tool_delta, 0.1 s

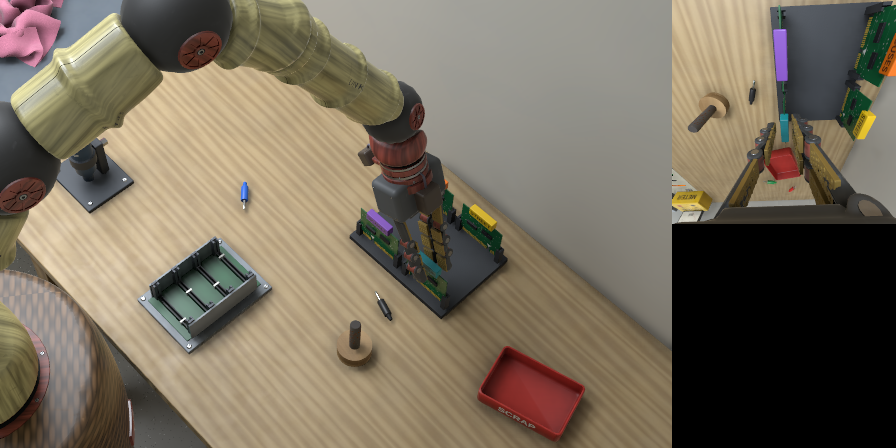R 149 1389 858, 23 94 -24, 72 0 69, 26. Camera 1483, 1 83 55, 100 -1 0

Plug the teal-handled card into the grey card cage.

R500500500500500500474
